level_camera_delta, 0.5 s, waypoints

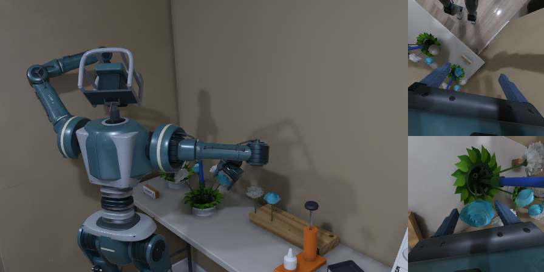R 43 864 1803, -40 84 37, -68 -54 50, 81. L -462 462 1904, 0 100 0, -92 0 39, 110. Base. Camera 1037, -2 33 94, 100 5 0

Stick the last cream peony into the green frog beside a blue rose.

R525451488499503498513 L500500500 B500500500
